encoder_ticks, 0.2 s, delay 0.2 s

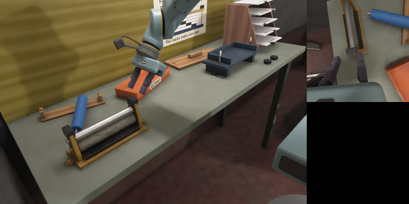R joints -33 40 -10 96 53 54 52, 547 365 127, 0 65 -76, 100 0 0, 43. Torso joints 423. Camera 65 682 410, 67 -54 -52, -66 -75 -7
1677,2509,1938,3139,2646,2665,2638,43,423

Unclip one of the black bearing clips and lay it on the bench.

1668,2530,1946,3133,2671,2644,2634,43,423
